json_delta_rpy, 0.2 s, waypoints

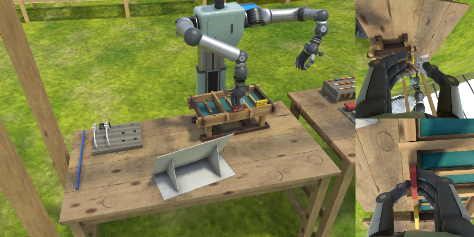R 526 -15 226, -3 1 -100, -100 -7 3, 10, tips 0 -16 145, 23 12 146, 0 11 147, -23 11 147. L 451 413 383, 29 -50 -82, 95 8 29, 34, tips 0 27 145, 23 -25 147, 0 -25 147, -23 -25 147. Base. Camera 1954 -604 1251, -80 12 -59, 19 98 -6

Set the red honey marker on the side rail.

{"right": {"position": {"x": 0.4, "y": 0.3, "z": 7.8}, "grip": 0.15, "thumb": {"thumb_x": 0.0, "thumb_y": -4.2, "thumb_z": -0.1}, "index": {"index_x": 0.0, "index_y": 4.2, "index_z": 0.0}, "middle": {"middle_x": 0.0, "middle_y": 5.5, "middle_z": 0.1}, "ring": {"ring_x": 0.0, "ring_y": 4.2, "ring_z": 0.0}}, "left": {"position": {"x": 0.3, "y": -0.1, "z": 0.0}, "rotation": {"roll": 0.1, "pitch": 0.1, "yaw": 0.3}, "thumb": {"thumb_x": 0.0, "thumb_y": -0.1, "thumb_z": 0.0}, "index": {"index_x": 0.0, "index_y": 0.6, "index_z": -0.1}, "middle": {"middle_x": 0.0, "middle_y": 0.6, "middle_z": -0.2}, "ring": {"ring_x": 0.0, "ring_y": 0.6, "ring_z": -0.1}}, "base": {"forward": 0.8, "left": -0.3, "turn_left": 0.0}}
